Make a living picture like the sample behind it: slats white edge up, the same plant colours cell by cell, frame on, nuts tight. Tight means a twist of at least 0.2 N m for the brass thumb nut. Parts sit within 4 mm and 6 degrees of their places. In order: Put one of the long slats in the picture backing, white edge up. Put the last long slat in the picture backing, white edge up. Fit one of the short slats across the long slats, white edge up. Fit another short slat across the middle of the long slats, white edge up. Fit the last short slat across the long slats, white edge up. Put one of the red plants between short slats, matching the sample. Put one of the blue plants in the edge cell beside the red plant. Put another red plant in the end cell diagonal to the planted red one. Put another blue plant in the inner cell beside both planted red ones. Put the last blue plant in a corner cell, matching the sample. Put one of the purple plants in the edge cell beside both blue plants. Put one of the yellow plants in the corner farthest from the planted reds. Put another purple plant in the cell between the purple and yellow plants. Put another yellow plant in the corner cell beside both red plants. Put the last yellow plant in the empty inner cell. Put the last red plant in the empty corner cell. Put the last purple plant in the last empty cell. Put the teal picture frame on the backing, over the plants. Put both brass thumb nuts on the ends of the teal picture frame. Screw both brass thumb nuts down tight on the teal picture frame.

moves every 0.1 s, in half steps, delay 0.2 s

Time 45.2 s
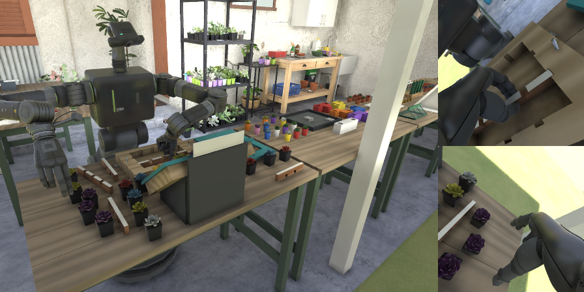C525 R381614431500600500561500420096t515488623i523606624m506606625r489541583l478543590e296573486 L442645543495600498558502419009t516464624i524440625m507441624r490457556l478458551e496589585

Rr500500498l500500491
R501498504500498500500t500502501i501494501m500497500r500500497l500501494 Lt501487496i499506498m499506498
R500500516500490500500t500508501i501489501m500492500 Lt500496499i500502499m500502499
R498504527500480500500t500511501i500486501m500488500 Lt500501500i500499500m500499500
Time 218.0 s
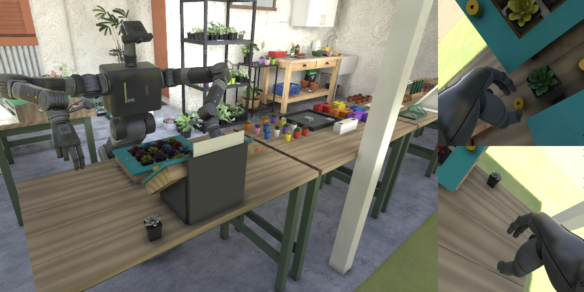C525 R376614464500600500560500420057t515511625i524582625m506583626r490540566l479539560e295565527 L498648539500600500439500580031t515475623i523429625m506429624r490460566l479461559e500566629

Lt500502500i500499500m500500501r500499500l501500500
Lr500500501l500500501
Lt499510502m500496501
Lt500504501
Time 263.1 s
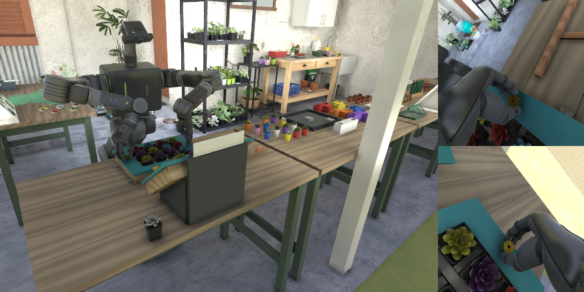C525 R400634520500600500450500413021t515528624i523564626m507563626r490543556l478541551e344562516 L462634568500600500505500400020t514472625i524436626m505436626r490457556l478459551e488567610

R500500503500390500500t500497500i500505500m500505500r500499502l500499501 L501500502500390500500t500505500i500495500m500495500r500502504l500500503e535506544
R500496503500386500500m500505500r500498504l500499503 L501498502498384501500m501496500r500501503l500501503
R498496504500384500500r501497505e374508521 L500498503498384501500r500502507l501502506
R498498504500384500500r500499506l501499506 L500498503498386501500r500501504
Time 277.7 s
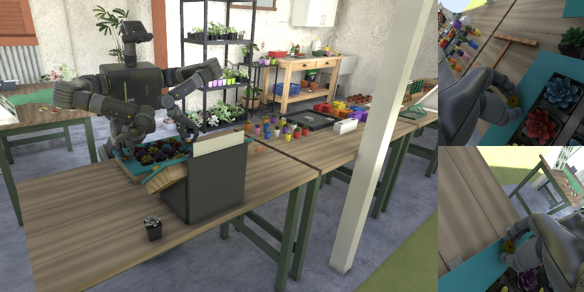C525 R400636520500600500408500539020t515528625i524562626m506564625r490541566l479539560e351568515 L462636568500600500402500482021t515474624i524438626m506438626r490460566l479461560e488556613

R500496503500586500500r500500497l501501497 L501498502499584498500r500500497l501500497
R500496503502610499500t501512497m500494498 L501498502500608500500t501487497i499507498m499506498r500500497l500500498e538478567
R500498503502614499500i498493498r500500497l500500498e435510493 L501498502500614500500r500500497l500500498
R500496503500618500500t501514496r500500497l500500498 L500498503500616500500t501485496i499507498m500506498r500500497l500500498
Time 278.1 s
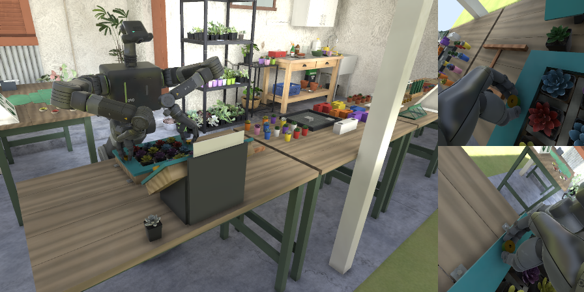C525 R400636520500600500429500571018t515530624i524562625m506564625r490541562l479539556e346570515 L462636567500600500402500520018t515472624i524438625m506438625r490460563l479461557e492553620

R500496503500616500500l500500498e409500501 L500498503500616500500t501483495i499508497m500506497r500500497l501499498e549498607
R500498503500616500500t502514496m499493498r500501497l500501498 L500498503500616500500t501483495l500499498
R500496503499612498500t502515496 L501498504498612501500t500483495r500499498l500499498e526498594
R501496502499602498500i499492497m499493497l500501499 L501498504498602501500m500507497r500499498l500500498
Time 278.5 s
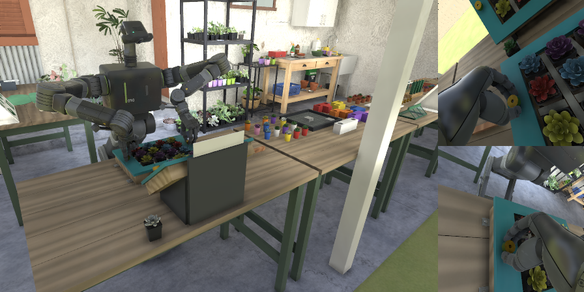C525 R400636520500600500503500600018t515530624i524562625m507564625r490540559l479540553e329571515 L462636567500600501447499585017t516471624i524438625m506439625r490460559l479460554e501552640

R500496500502592499500r499501499l500501499 L501500504500590503500e492464532
R500496500502580499500t502516495m500493497e435492518 L500500503500578503500i498510497r500499499l500499498e468432492
R501496502499558498500r499501499l500501499 L501498502498558501500
R500496503499542498500r500501499 L503496500500540500500e473456478
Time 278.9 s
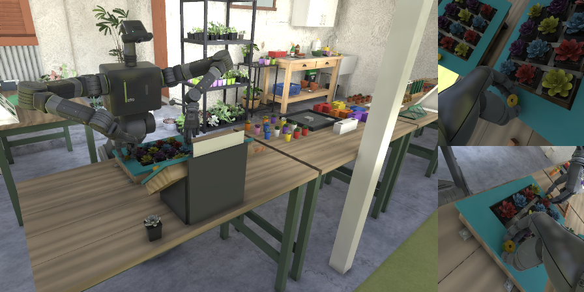C525 R400637520499600500561500579017t515530624i524561625m506563625r490541557l479541552e316571517 L462636568501600501507499600017t516470624i524437625m506438625r490459557l479460552e502549649

R500496503500532500500 L503498500500530500500r499499499
R501496502500532500500 L503498500500532500500t500486496
R502496503500532500500t503514496 L503498500498532501500t499489497i499507498m500505498r499499499
R501496502500532500500t503510497i498493498m500495498 L501498502500532500500t499487497i499508498m500506498r500499499e534578524
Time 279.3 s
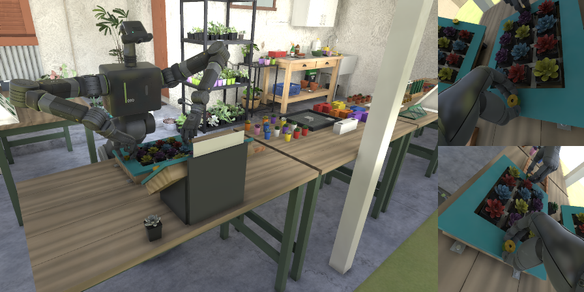C525 R400637520500600500584500554017t514531624i525562625m506563625r490543556l478542551e308569520 L462636568500600501538499592017t516470624i524438625m506439625r490458557l478458551e498541646

R501496502500532500500t503513497m500494498e483486508 L501498502499534498500t499485495i498509497m500507497
R501496502500544500500t503514496i498492498 L502498503499544498500t499486496i498508498m500506498
R500496503500558500500 L501498502500558500500t499485495i498509497m500507497
R500498503500566500500 L501498502500566500500t499484495
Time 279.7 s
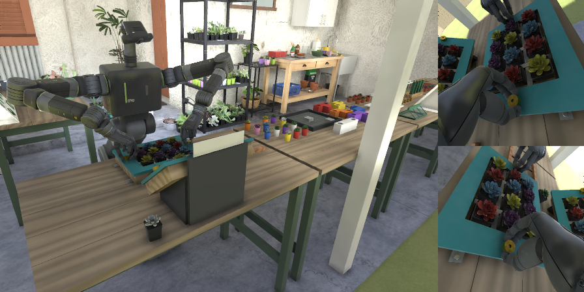C525 R400637520500600500594500534017t515530624i525562625m506563625r490543556l478542551e305568521 L462636567500600500558500581017t516471624i524438625m506439625r490457556l478458551e505555651

R500498503500568500500e484506505 L501498502500570500500m500508497
R500498503500570500500 L501498502500570500500t498485495
R498498501500572500500t504516495i498491497m500493497 L501498502500570500500e491522451
R500496503500574500500 L501498502500574500500
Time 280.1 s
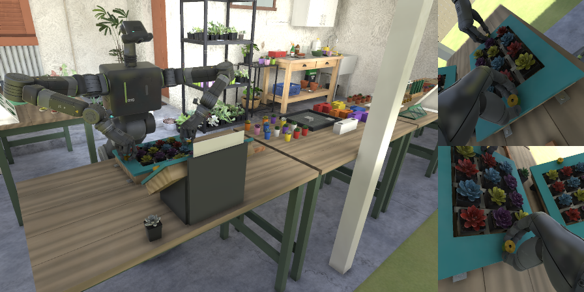C525 R400637521500600500600500493017t514530624i525561626m506563625r490543556l478542551e301566523 L462636568500600500586500550017t516470624i524437625m506438625r490457556l478458551e506566648

R501496502500584500500 L501498502499582498500
R501496502500594500500i497491497 L501498502499592498500e473512422
R500496500500604500500 L501498502499602498500
R500496500500610500500e610488468 L501498502502610499500e456500410
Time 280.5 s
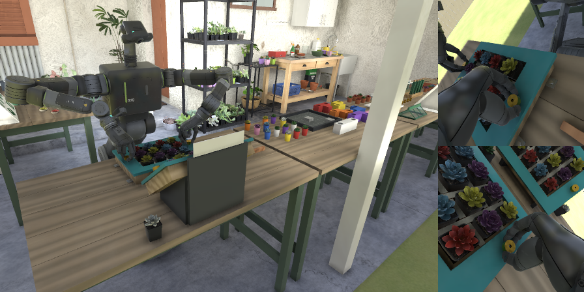C525 R400637521500600501578501437016t514531624i525561626m506563625r490543556l478542551e307567520 L462636568500600500600500493017t516470624i524437625m506438625r490457556l478458551e503572633

R500496500498616501500 L501498502502614499500
R497496500498616501500t507516495m500492497e626494481 L502498503500614497500t495486496i498510497e452494423
R498496501498584501500 L502498503500580497500
R500496503498538501500t511517495m500494498 L504498505500538497500
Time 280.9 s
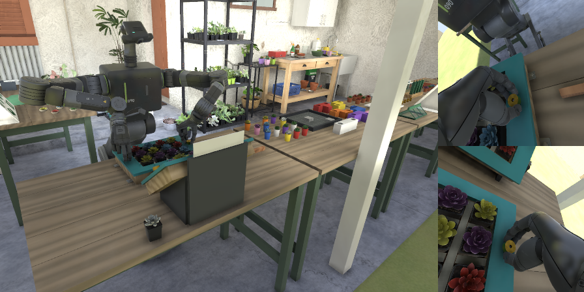C525 R400637521500600501524501403017t511531624i524561626m506563625r490543556l478542551e324566516 L462636567499600500575500433016t518469624i524437625m505439625r490457556l478458551e496572620

Lt491486495i499512496m501505497
Rt514516495
hold
hold
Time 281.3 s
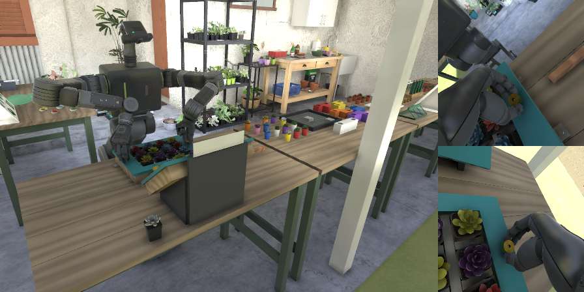C525 R400636520500600500487500401016t509531623i524562626m507562625r490543556l478542551e334566515 L462636567500600500546500411016t520470624i524436626m505440625r490457556l478458551e492571614

R501494502t512514496i498491497 L501496502t494488496i498507498
R502492503t505506499i499496499m500498499 L501492502t497495499i499503499m500503499
R502484503t500499500i500501500m500501500 L501484502t500501500i500499500m500499500
R502476503500496500500t500499500m500501500 L501478502500494500500t500501500
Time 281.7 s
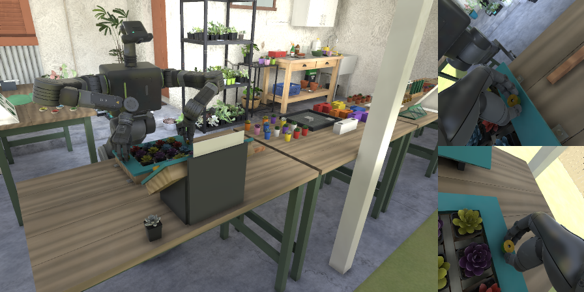C525 R400636520500600500487500401016t509531623i524562626m507563625r490543556l478542551e334566515 L462636567500600500546500411017t518470624i524438625m506438625r490457556l478458551e492571614

R501478502500464500500t500499500i500502500m500501500 L500480503498464501500t500502500i500499500m500499500
R500490503500430500500t500499500i500502500m500502500e425494509 L500490503498432501500t500502500i500498500m500499500e527498540
R497498502500410500500t502495500i500507500m500505500r500499502l500499502e402502515 L500498503500414500500t499504500i500495500m500495500r500502502l500501502e533500551
R497498502500404500500t504496501i500505500r500499504l500499503 L500498503500410500500i500495500r500501503l500501503
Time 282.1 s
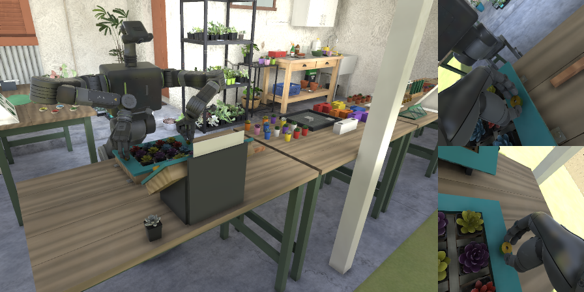C525 R400633520500600500503500400020t509529624i524564626m507564625r490543556l478542551e332565515 L462633567500600500559500420020t517472624i524436625m506436625r490457556l478458551e493570616

R498498501500404500500t505497501r500497505l501498506 L500498503498408501500t498503500r500502507l501502506e536498568
R500498503499410498500r500499506l500499504 L500500503498414501500l500500504
R501508502499440498500l500500503 L500508503500444500500m500499500l500500502
R500520503t501500500r500501503l500500502 L500520503500476500500r500500502l500500502
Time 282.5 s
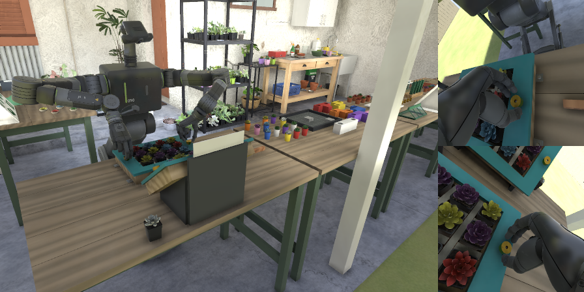C525 R400633520499600500563500422029t513525625i524569626m507569625r490540560l478540555e312566519 L462633567501600500595499470029t516475624i524431625m506431625r490459561l478460555e500570628

R498518501r500500502 Lr500500502
Rr500500502 L501508502r500500502
Rl501500501 Lr500500502l500500502
Rr500500501
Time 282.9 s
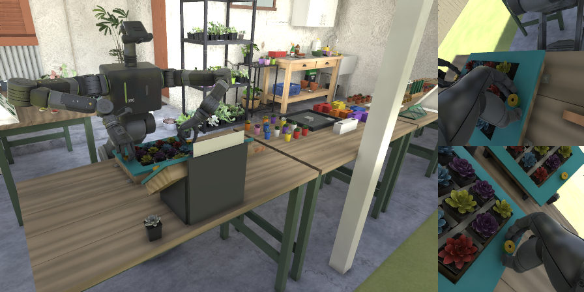C525 R400636520500600499576500435029t514525625i524569626m507569625r490540564l478540558e306569521 L462636567501600500599500487030t515476624i524431625m506431625r490460564l478460558e503571633

Lr500500501l501500501
Rl500499501 Ll501501501
R501498502t501504500i500496500m499497500 Lt500498500i499503500m500503500
Rt501506500i500493500m499495500 L497498502t500496500i499505500m500505500
R501498502 Lt500496500i500505500m500505500
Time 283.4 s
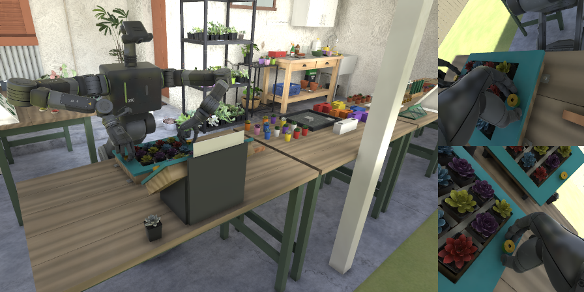C525 R400636520500600499576500435029t514525625i524569626m507569625r490540566l479540559e305569521 L462636568501600500599499487030t515476624i524431625m506431625r490460566l479460559e503571633

R501498502t500501500i500493500m500495500 L497496502500502503500t500496500i500505500m500505500
Rm500495500 Lt499496500i500505500m500505500
Ri499498499m500495500 L498498501500500500500t499501500i500505500m500505500
Rt501510498i499495498m500498499 Lt500499500i500501500m500501500
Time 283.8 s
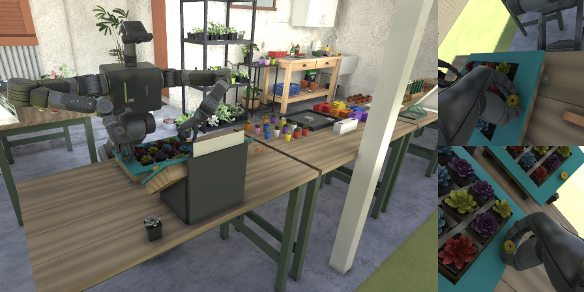C525 R400636520500600499576500435020t515527625i524562626m506563625r490540566l479539559e306569521 L462636568499600500599501486021t516473624i524437626m506436626r490460566l479461560e503572633

Rt502523493i498489496m500493496r500500498l500501498 Lt501486496i499506498m500506497r500500499l500500499
Rt503533487i497484494m500488493r500500497l501500497 Lt502472490i498511495m499511494r500500497l500500497
Rt503531488l501501497 Lt503465485i497516493m499515492l501500497
R501496502500504500500t503532487i497483494m499486494r500500497l501501497 L500498503500504500500t503467486r500500497
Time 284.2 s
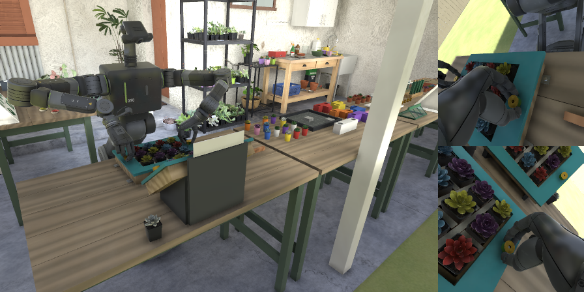C525 R400636520500600500576500435017t515529625i524561626m506562625r490540565l478539558e306569521 L462636568500600500599500486018t516472624i524439625m506438625r490460565l479461559e503571633

R500496500500522500500t503534485i497482493m499485493r500500497e519492492 L498496501500522500500m499516492r500500497l501499497e491498479
R500496500500544500500l500500498 L498496501500544500500
R498496501500558500500r500500497l500500498 L498496501500558500500i498516494m500515493r500500497l500500498
R498498501500560500500l500500498 L498496501500562500500t500468486r500500497l500500498e474500449
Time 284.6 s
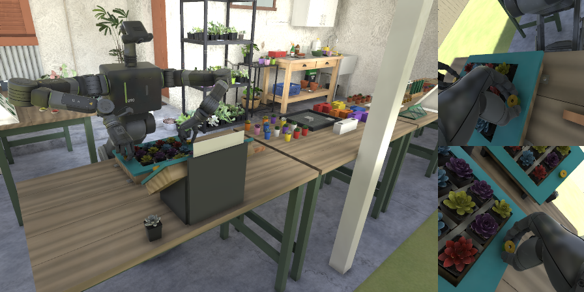C525 R400636521500600500569500428016t514530624i524560626m507562625r490540561l479540555e309568520 L462636568500600500597500477016t517470624i523439625m505439625r490460561l479460555e501572630

R497498500500560500500e567490485 L500496503500560500500
R497496500500562500500t511533486i497485494m498482492r500501498l500501498 L501496504500560500500t494469487i497518493m499513494r500499498l500499498
R496496501500562503500 L501498504500562500500
R494496499500562503500t516533486m497481491 L500496503499562498500t490470487m500512494r500499498e474494462
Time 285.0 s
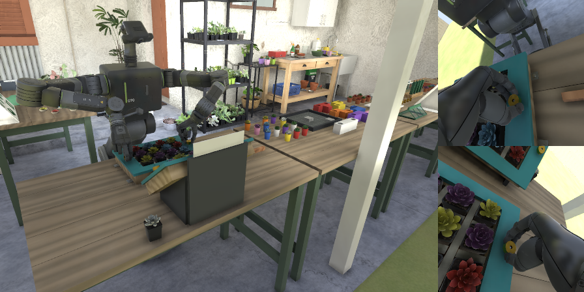C525 R401636521501600500540500408015t508531624i524558625m508564625r490540559l479540553e318567517 L462636567499600500583500444014t524469624i524438625m506441624r490460559l479460553e498572623

R493498501501562502500t517533486i498487495m497480490r499501499l500501499 L500496503500562497500
R493496501500558500500 L501496504500556497500t490470487i497519493m501510495r499499499l500499499
R494496502500540503500t518533486m500482492 L502496506502538499500
R496496501t519532486r500501499 Lt488471487i497521492r499498499
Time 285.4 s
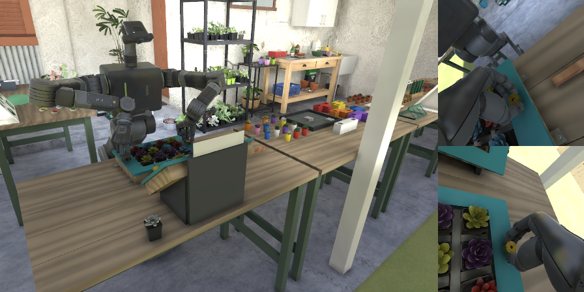C525 R401636521501600500495500400012t507532623i525556625m504563625r490542557l478542551e333568515 L461636567499600500548500413013t523468624i523437626m505443624r490459557l479459552e492571614

Ri495487494m501482491e503490500
Lt487471487
Rt520532485
Lt486470486
